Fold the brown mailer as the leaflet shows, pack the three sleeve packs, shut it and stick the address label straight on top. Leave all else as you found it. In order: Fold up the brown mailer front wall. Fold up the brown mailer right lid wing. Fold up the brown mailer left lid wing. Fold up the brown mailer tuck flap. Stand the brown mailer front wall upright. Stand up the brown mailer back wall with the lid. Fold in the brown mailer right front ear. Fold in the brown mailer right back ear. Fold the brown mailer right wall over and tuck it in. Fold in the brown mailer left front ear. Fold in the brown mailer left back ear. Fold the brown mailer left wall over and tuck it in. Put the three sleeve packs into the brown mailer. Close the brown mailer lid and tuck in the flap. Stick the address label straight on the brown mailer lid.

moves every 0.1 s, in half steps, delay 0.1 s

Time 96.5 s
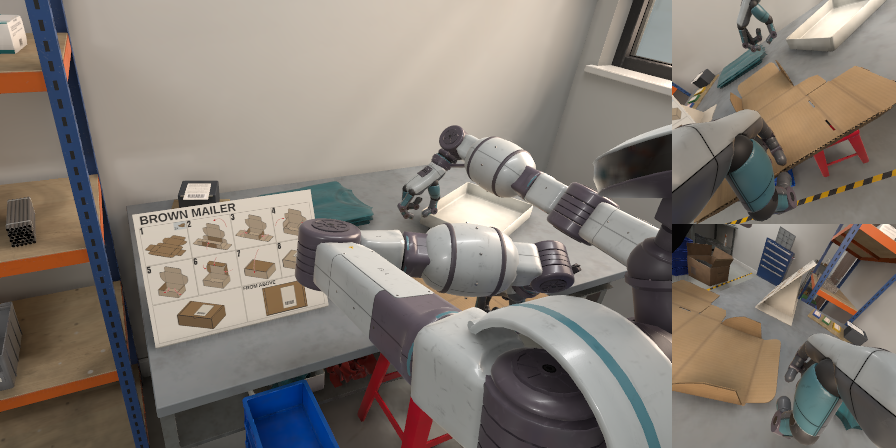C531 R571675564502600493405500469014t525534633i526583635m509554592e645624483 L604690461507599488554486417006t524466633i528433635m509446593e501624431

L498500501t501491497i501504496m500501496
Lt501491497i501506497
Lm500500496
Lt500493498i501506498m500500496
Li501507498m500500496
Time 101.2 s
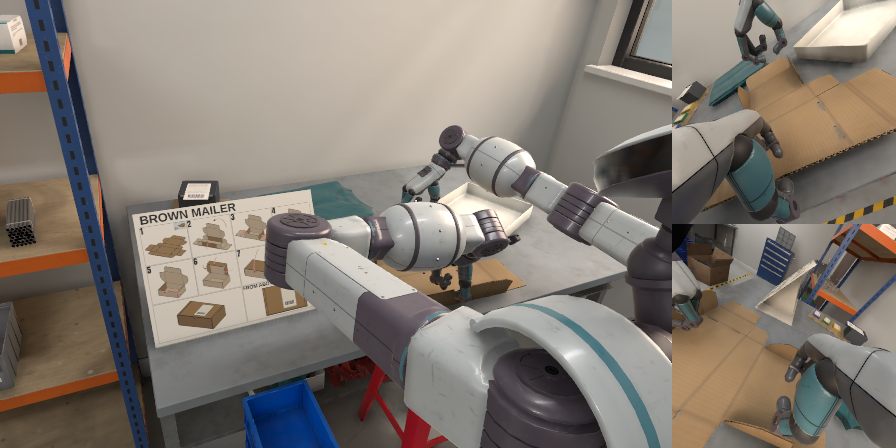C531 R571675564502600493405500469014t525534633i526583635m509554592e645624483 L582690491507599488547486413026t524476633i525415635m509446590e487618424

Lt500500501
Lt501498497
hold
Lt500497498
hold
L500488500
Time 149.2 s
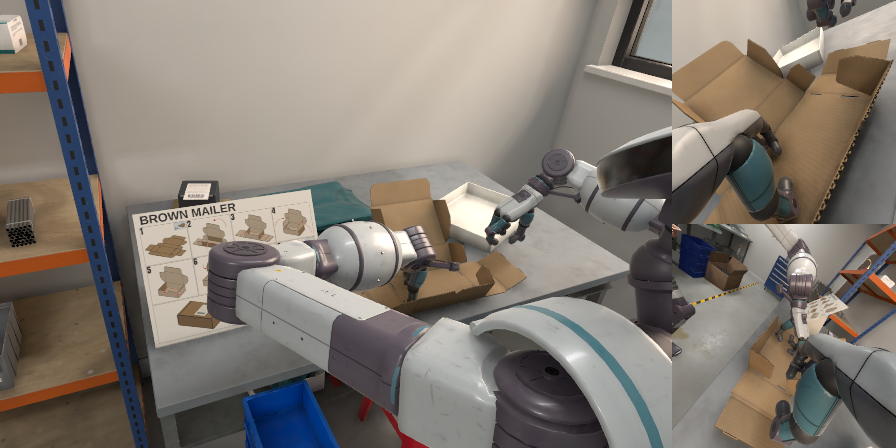C531 R622671524490599503407492464023t524528633i525589635m509554593e725633456 L560700502501600502485502401025t524473633i525411635m509446592e467622405

R413482443522500495500e497498503 L500530498
R408496452515500499500e478506515 L500504498
R402510461508500502500 L500472498
R401516465505500503500 L500442502
R405520466 L499422504t500500499i500502499e497448505
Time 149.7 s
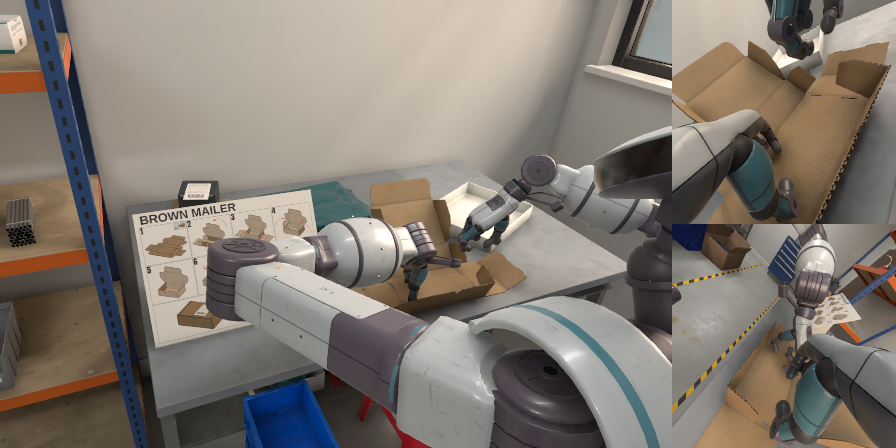C531 R596669511493598518407500465023t524528633i525589635m509554593e719634460 L560694502501600501485501401029t524474634i524403640m509446592e466618405

R434546476503500503500 L497418497496498499500i501507496e494448501
R463572490 L493420496497492495500i501507496e489456493
R488592499 L483436494495482487500t500499500i501505497e478472479
R494594501 L473452492492476480500
R498588501 L465462490491472477500
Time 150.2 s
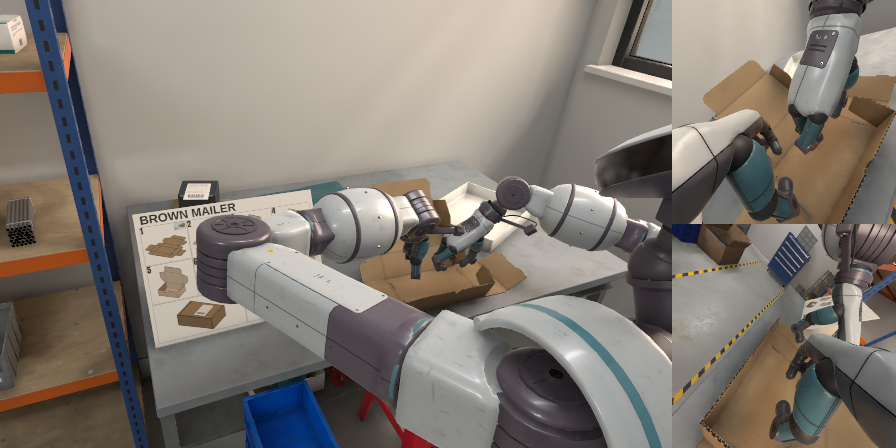C531 R586684508493598520407500465024t524528633i525589635m509554593e713641461 L558677501507600498493499400025t524473633i525410636m509446592e463609404

R498578500 L463470489489470477500
R500562498 L464472488489470477500
R502550499e499512496 L466472488491470477500
R502538500 L468472488491470477500
R502530500 L466474488491470475500e476498464
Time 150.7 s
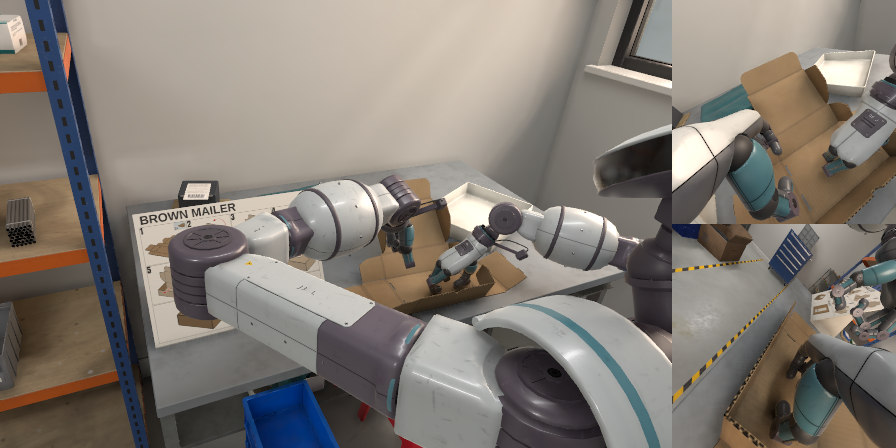C531 R586700508492598520407499464023t524528633i525589634m509554593e712647458 L550669497528596495518489402024t524473633i525411635m509446592e456610395

R502530500t501499500 L465476490491472475500
Rt501499501i500500503 L467478492492474480500
R502530499 L479488495493482486500
Ri499502503
Rt501502501i500499502m500500498
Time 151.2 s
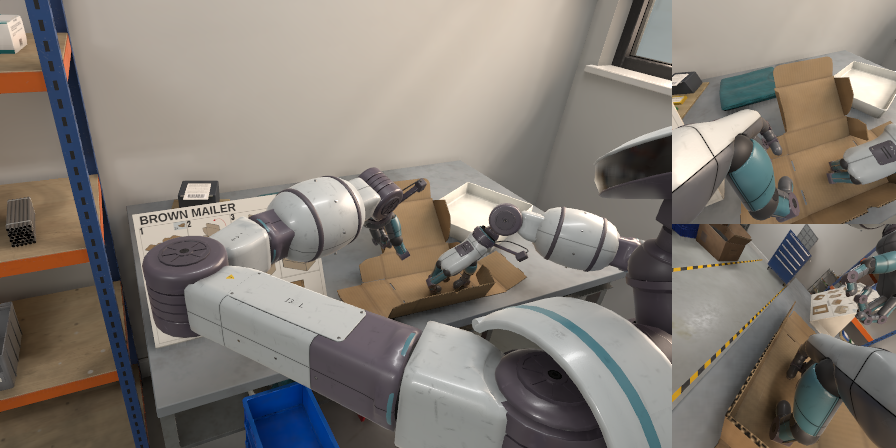C531 R586700508491598520406499465023t523528632i525588633m509554593e713648458 L544662494545589497536479409024t524473633i525411635m509446592e451610386

Rt501504500i500497501m500499496 L501502506
Rt501505500i500496501
Rm500500496
Rm500500496 L499502506
R504528499t501501501i500498502m500500496 L498504508
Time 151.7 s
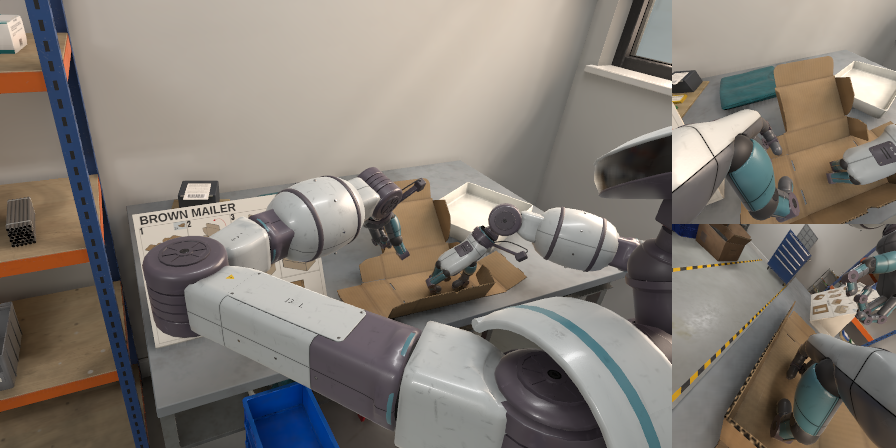C531 R585700508491598520406499465020t523530631i525588632m509554588e712648458 L544662495545589497535479409024t524473633i525411635m509446592e451610386

Rt501500501i500499502m500500496
Rt501499501i500500502m500500496
Rm500501497
Rt501498502m500501500
Rm500500503 Lt500501501i500498501m500500501
Rm500500504 Lt500510510i499485505m499497511
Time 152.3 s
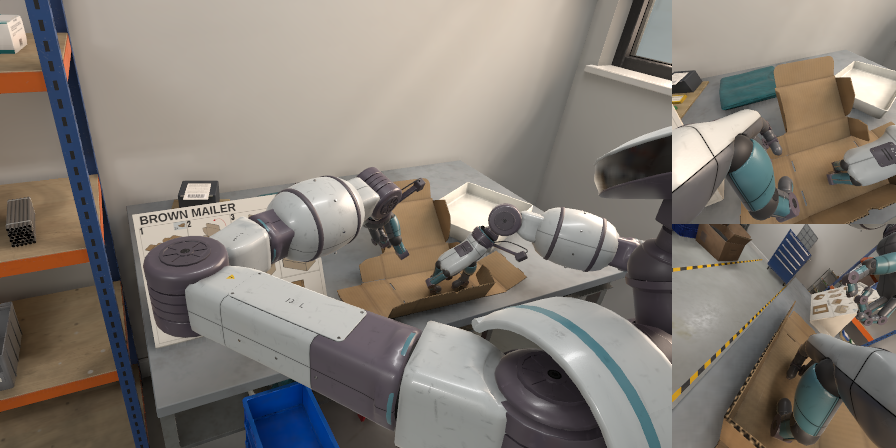C531 R585700508491598520406499465020t523531631i525588632m509555583e712648458 L543663495545589497535479409024t524473633i525411635m509446592e451610386

Lt500531516i500466505m497476535
Rm500500502 Lt498552509i503444499m497429546
Lt494559490i506447492m498405528
Lt497542483i505465490m500419505
Lt496522485i503484493m501457491
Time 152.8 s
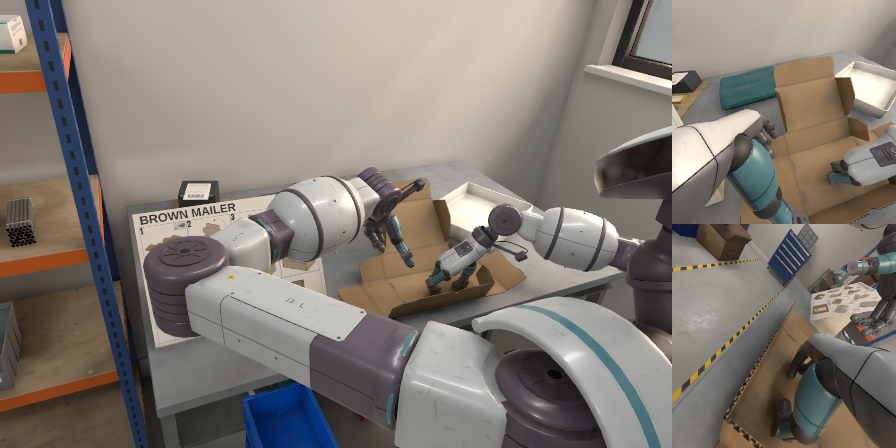C531 R585700508492598520406499465020t523531631i525588632m509554587e712648458 L543663495545589497535479409119t522522646i527356638m505385642e451610386

Lt501509492i501494497m500484493
Lt501502496
Ri500501503m500500501 L499506512496500499500t502501498i500499499
L495516550485500494500
Rt501497502m500500502 L489532582474500490500
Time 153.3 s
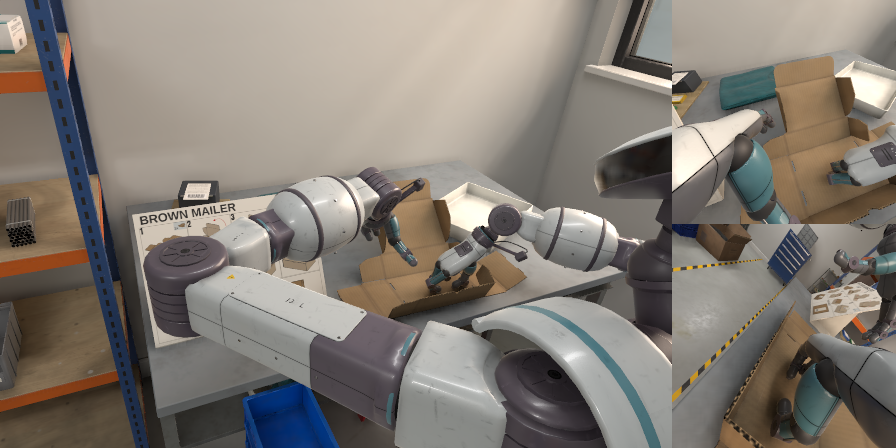C531 R585700508492598520406499465020t523531631i525588632m509554588e712648458 L543663496545589496535478409119t521544630i530340631m506340632e451610387

L495554577476500490500e543516561
L502570546485500494500e530524538
Rm500500501 L509578516e517532516
Rt501498502 L513578499e509536504
Rm500500499 L521564490e504528499
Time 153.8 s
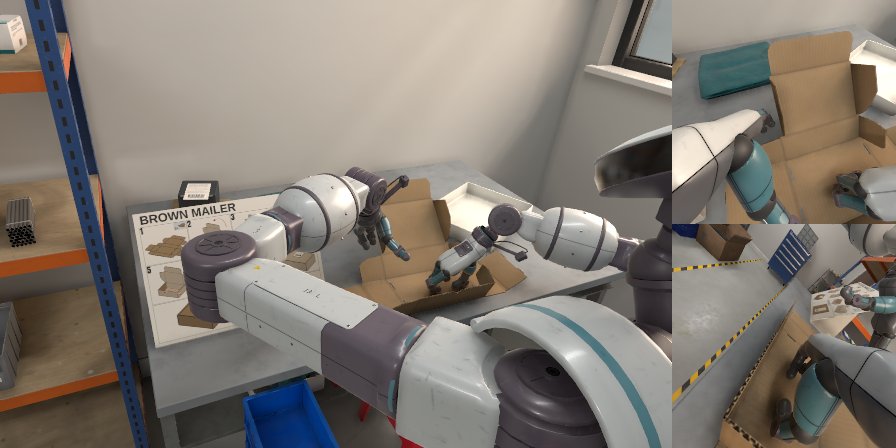C531 R585700508492598520406499465020t524530632i525587632m509554590e712648458 L543678508551584482533462414119t522544630i530340630m506340631e460617399

L528548484
L533524475504500501500
L529512464505500503500
L524504456509500504500
L521508455511500505500i500502501
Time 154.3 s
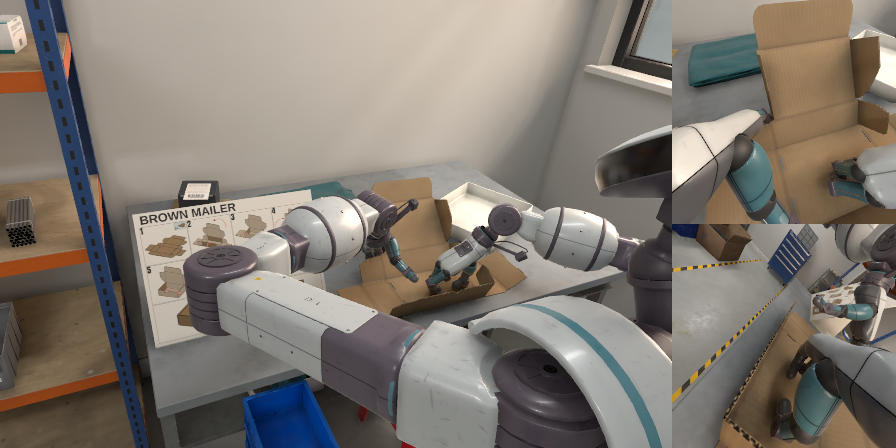C531 R585700508492598520406499465020t524530631i525588632m509554589e712647458 L550685503550585485534465413119t522544630i530339629m506340631e460620397

Rm500500501 L514518464519500506500e480508471
L510528476528500511500
Rt501497502 L505530489530500511500i500502502
Rm500500501 L505526497526500510500
L501518502515500506500
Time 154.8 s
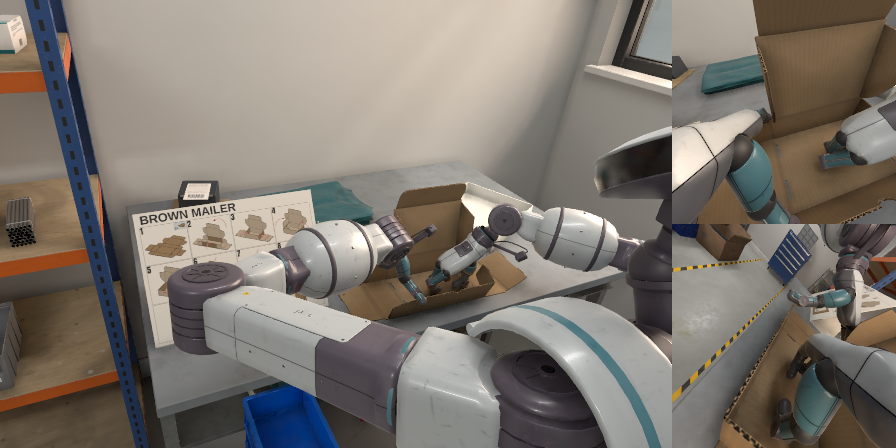C531 R585700508492598520406499465020t523530632i525588632m509554589e712648458 L553690495543590502536485408119t522544630i530340630m506340631e456624390

hold
Lt498499501
hold
Lt498496502m500502502
L500512508t498493506m500505506
L498510510t498490510i500501501m500508509
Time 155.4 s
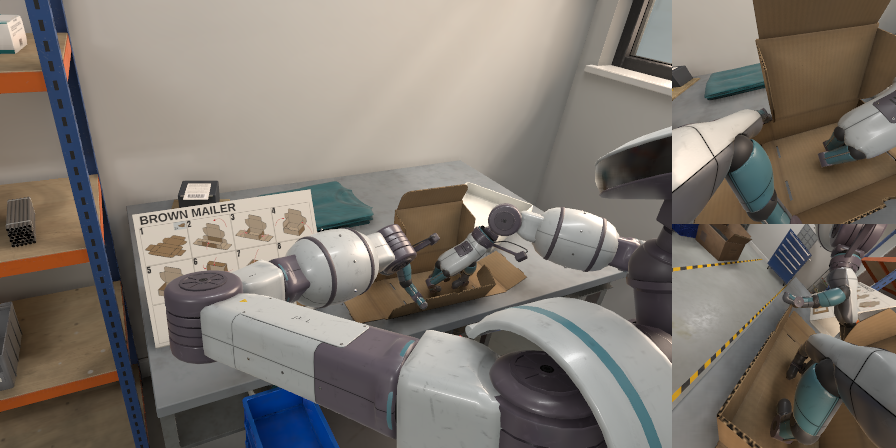C531 R585700508491598520406499465020t523530632i525587632m509554590e712648458 L553690495541591507536491407119t523546629i530339630m506341632e455626389

L497510512505500503500t498487512m500510510
L497508514507500504500m500500499
L496508516509498504500
L498508518509498504500t498493504i500503501m501503500
L496508516509498504500t498491504i499504502m500506504
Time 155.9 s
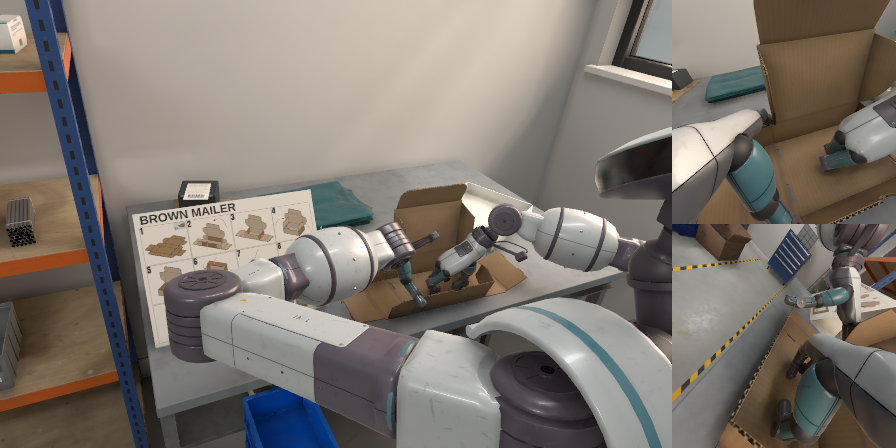C531 R585700508491598520406499465020t523530632i525587632m509554590e712648458 L552688496541591509536493407119t523542635i530340631m506344636e455625389

L498508516509498504500
L499506512m500502502e502502500
L500504510m500502501
L498506510i500501501
L498508508t500494504i500500501
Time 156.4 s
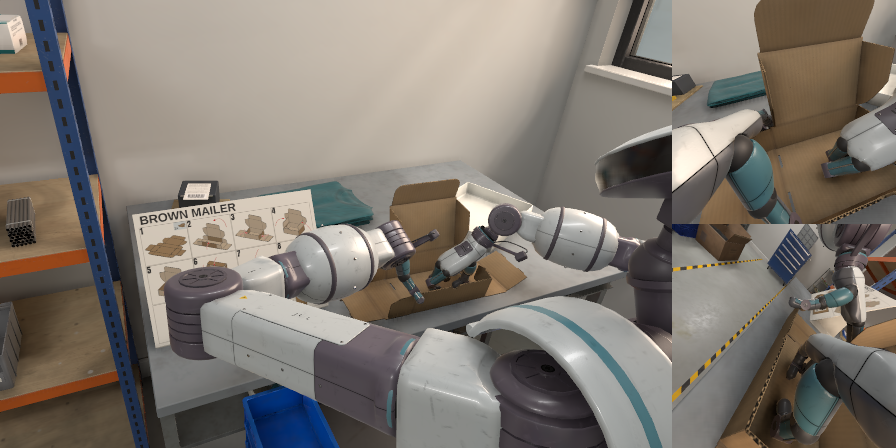C531 R585700508491598520406499465020t523530632i525587632m509554590e712647458 L552687498540591511536496407119t522540634i529344633m505349641e455624389

hold
hold
hold
R506520499 Lt499497502m500502500
R506482501m500500499
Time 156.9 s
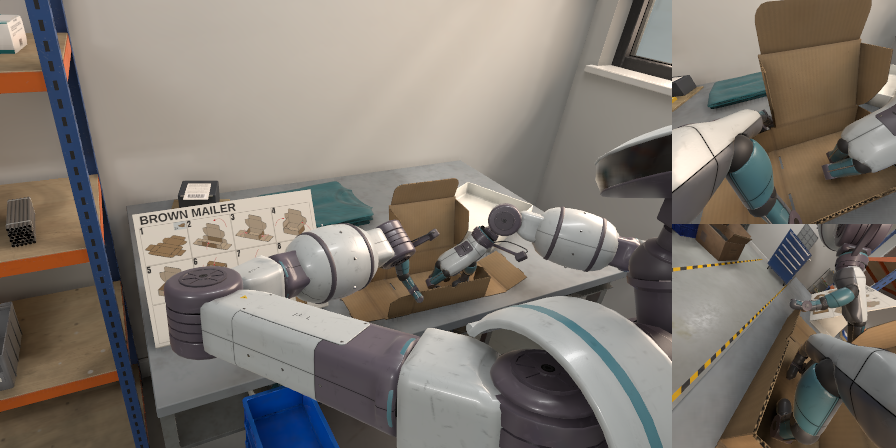C531 R585700508491598520406499465020t523530632i525587632m509554590e712647458 L551686498540591511536496407119t522538635i529344634m505350641e455624389

R504438501
R501398502m500500503
R504386501
R524402510497498497500e512456511
R550426522495500497500e522458503 Lm501501501
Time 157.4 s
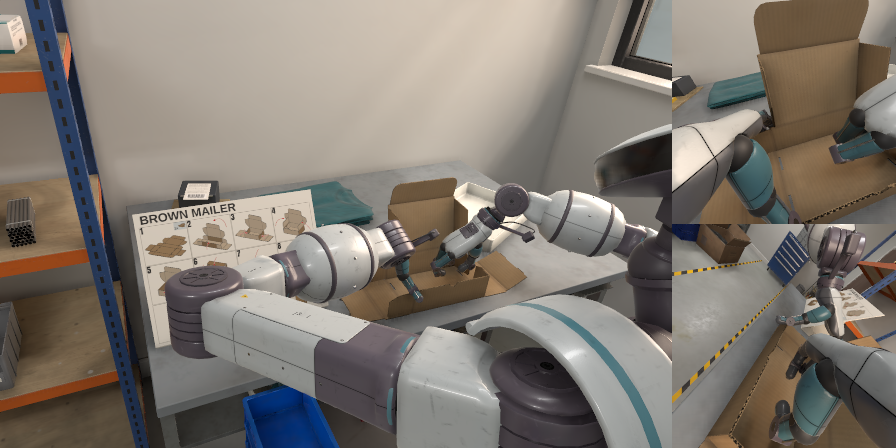C531 R586683508492598520406500465023t524528633i525589635m509554592e713642460 L551687499539591512536496407119t522538636i529344634m505351641e455624389

R580450537493500496500e537464490 L501508502t499498501
R597470543490500498500e543470481
R603488544488500499500 Lm500501501
R602504546485500503500
R598530545482500508500 Lt500498501
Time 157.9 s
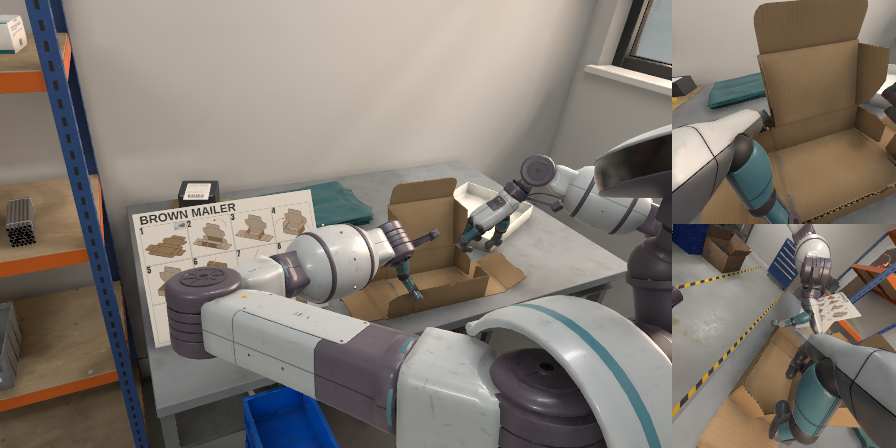C531 R606670516493599514407499464023t524528633i525589635m509554593e722633458 L551687499539591512536497407119t522538635i529344634m506351641e455624389

R596548547481500512500
R594562546478500513500e517514481
R590562545478500513500
R570568543483500510500
R545572537490502508500
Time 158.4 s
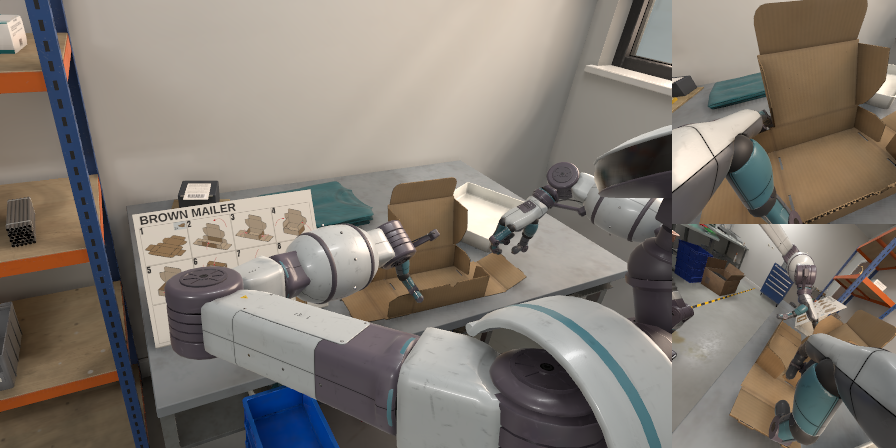C531 R630681526482598497408482465023t524528633i525589635m509554593e728636452 L551687499539591512536497407119t522538635i529344634m506351642e455624389

R518572529495502505500
R502566519
R479546503500500500500e482516506
R461526491500502500500
R454502485499502506500
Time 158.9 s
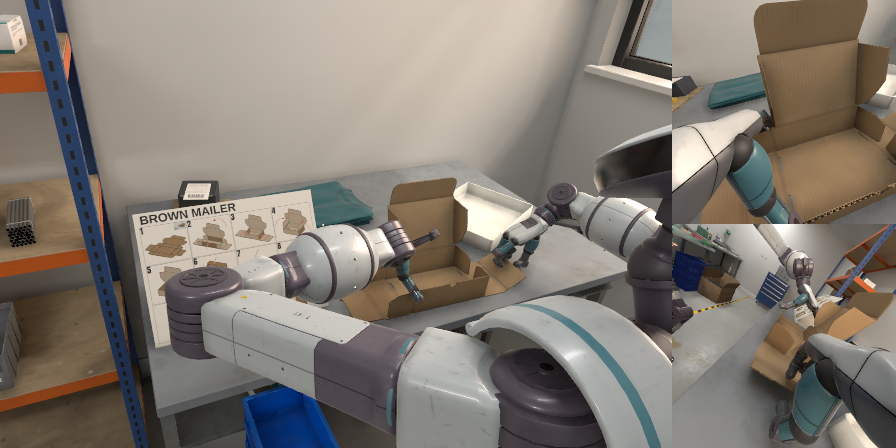C531 R634697532477597491409476467024t524528633i525589635m509554593e723643453 L551687499539591512536497407119t522538635i529344634m506351642e455624389

R457488482497504512500
R469464485495508519500
R477448482492510525500
R479438477492510527500e528498478
R473438473492508525500e527494480
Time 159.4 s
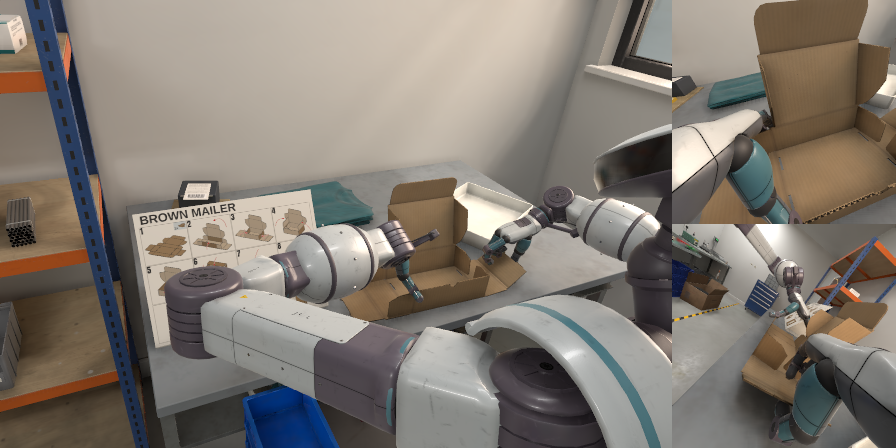C531 R625691528465593490411464473024t524527634i525589635m509554593e724645451 L551687499539591512536497407119t522538635i529344634m506351642e455624389

R467438472495506519500i499501500
R460444470497504514500
R451450472t500500499 Lt501497502
R440458474
R432466474498500501500
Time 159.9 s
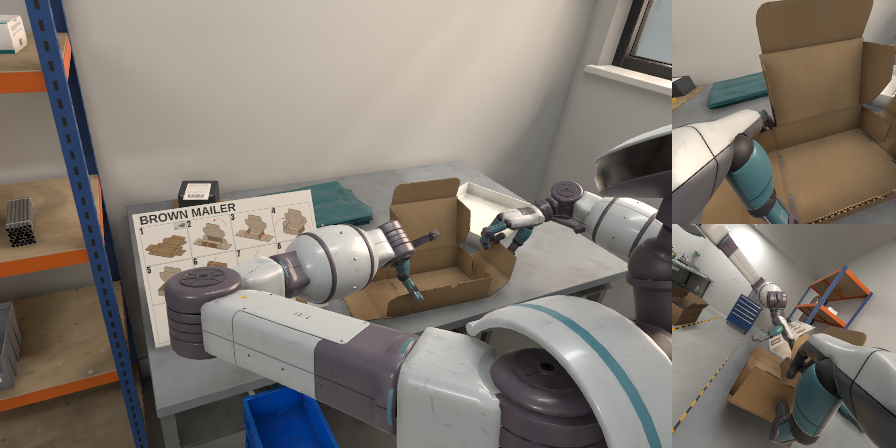C531 R614674520452587489416451479026t524526634i525590635m509555593e728643448 L552687499539591512536497407119t522539634i529344634m506351642e455624389

R434476475e485502513 Lm499501500
R464482486499502506500e497500503
R505484503498504510500t501502499m500498499e510500490
R551488520496506516500e524502477
R581498531495506519500t500502499e532504468
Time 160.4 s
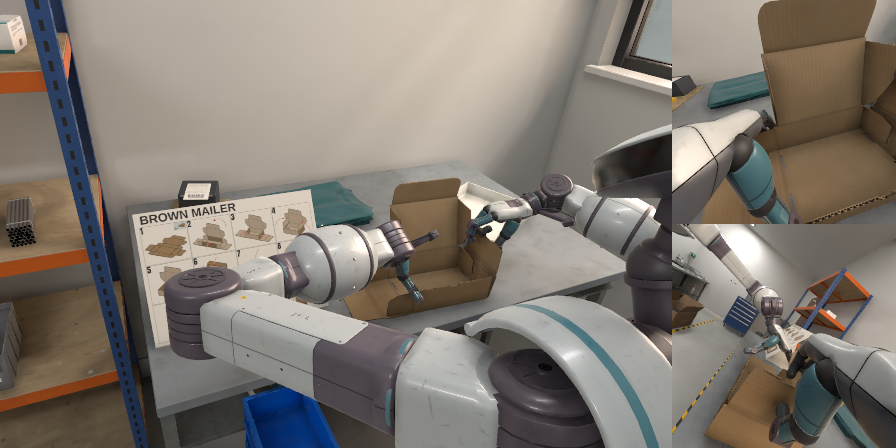C531 R606667517449585488417448480025t524527633i525590635m509554593e728643448 L551687499539591512536497407119t523539635i529344634m505351642e455624389

R596510539495506523500m500501500e532508466
R599514541495508523500m500501500e526512469
R599518541495508521500t500499501
R599520541496506518500t500499501e503534476
R597524541496506516500e487556478 Lm501502501
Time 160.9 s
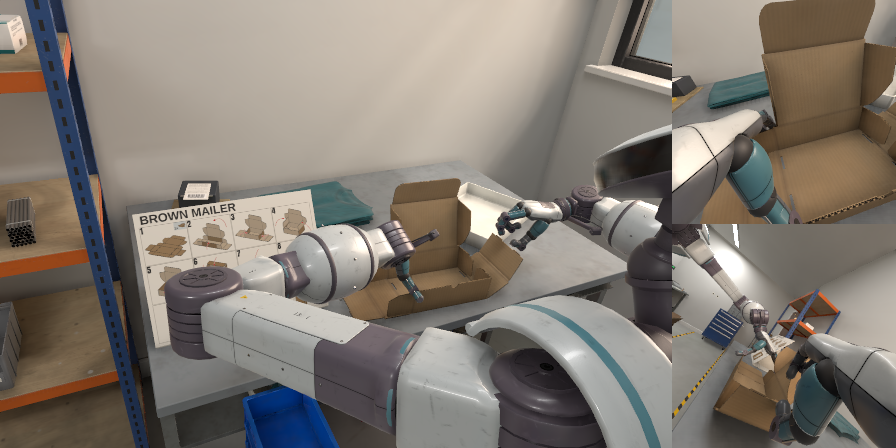C531 R630669526433573489428432488024t524528633i525590635m509554593e734647440 L551687499539591512536497407119t523539635i529344634m505351641e455624389

R592522538496506516500e475564482
R560516524e479544491 Lt499497502
R524510510 Lm501501500
hold
R498500501500500500500
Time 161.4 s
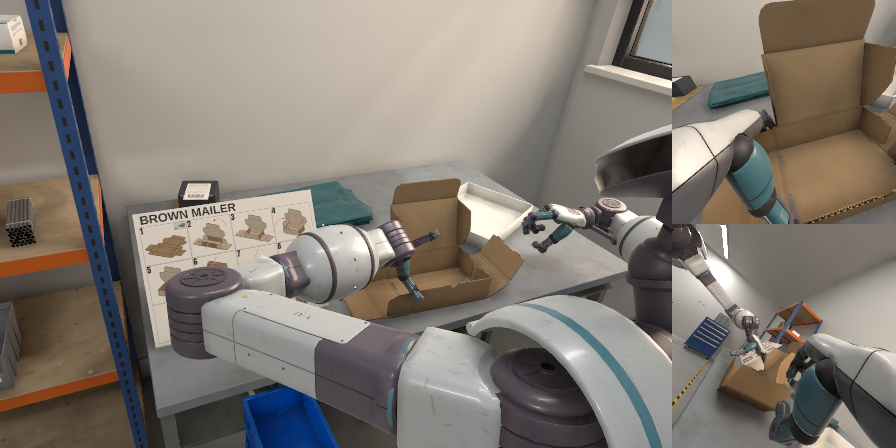C531 R645672532426567490434426491025t524527633i525590635m509554593e731656438 L551687499539591512536497407119t522539635i529344634m505351642e455624389

hold
hold
Rt500498504i499504506
Rt500487515i497516516
Rt502473520i497531518
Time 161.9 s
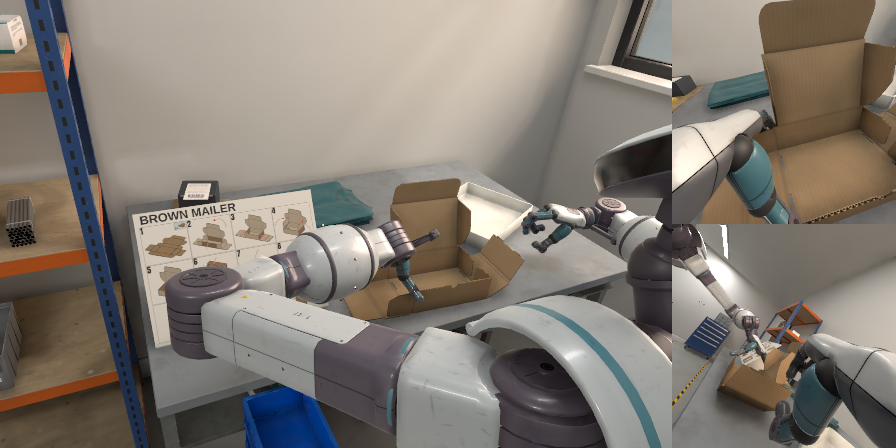C531 R644672532426567490434425491027t524526635i524592639m509554593e731656438 L551687499539591512536496407119t522539635i529344634m506351641e455624389

Rt498466514i498530511
Rt498473505i500522502
Rt497486499
Rt498494499
Rt499497499
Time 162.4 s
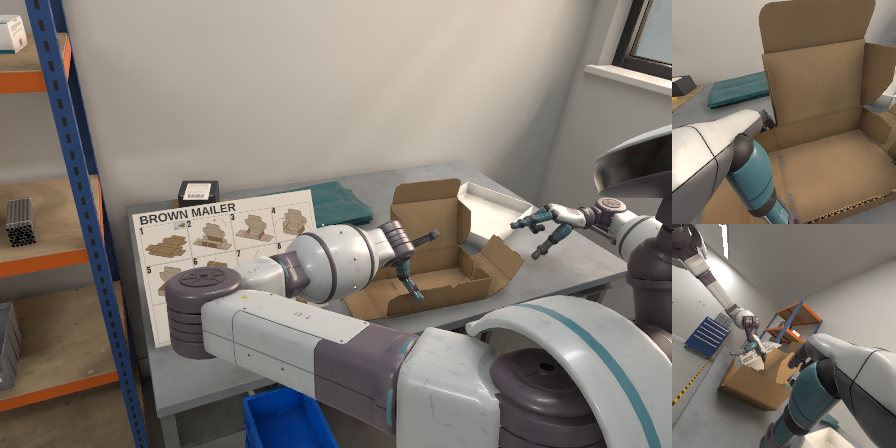C531 R644672532426567490434425491083t522489653i521629653m509554593e731656438 L551687499539591512536496407119t522539635i529344634m506351641e455624389

R502502500t499505501i500499501
R508512494500502500500t500510501i500496501e501514488
R515524487500504502500t500512501i500493502e502528476
R518532484499504504500t500511500i500491501e507528471
R518532484499504504500t500511500i500489501e513518472 Lm500501500
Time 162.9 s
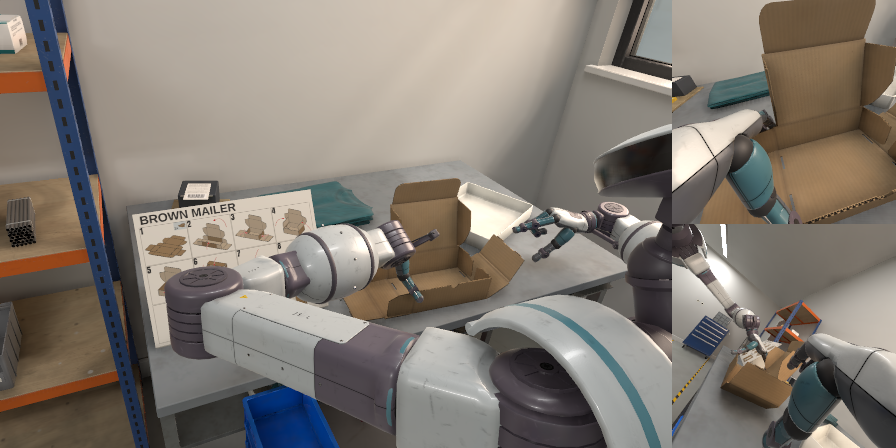C531 R647676530425566492435425493068t522500653i522622655m509554593e731660434 L551687499539591512536497407119t522539635i529344634m506351641e455624389

R514532485499504504500t500511500i500489500e510516474
R508532485500504502500t500511500i500490500e500526473
R496534489t500511500i500489500e487538478
R488532491500502500500t500511500i500489500
R489522495t500510500i500489500
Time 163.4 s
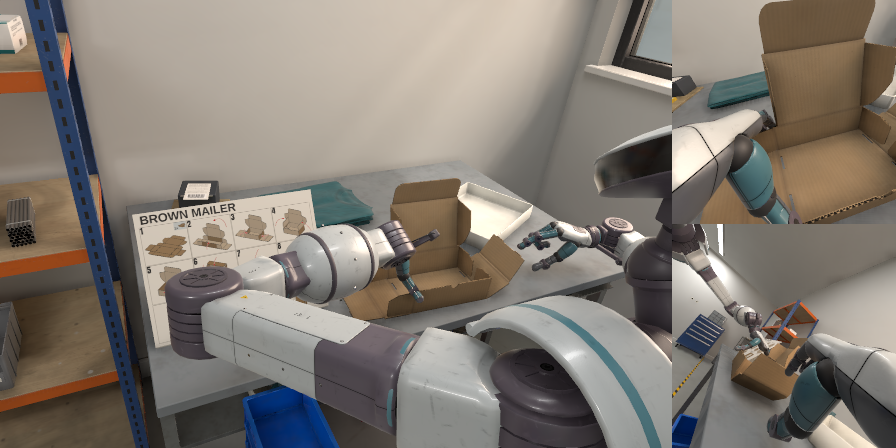C531 R648683527424564494436424495045t521515653i522606655m509554593e732665429 L551687499539591512536497407119t522538635i529344634m505351641e455624389

Rt500508500i500489500
Rt500497500i500499500
Rt500506499i500492499m500500498
Rt500499500i500498500m499500500
Rt500504500i500495500m500500501
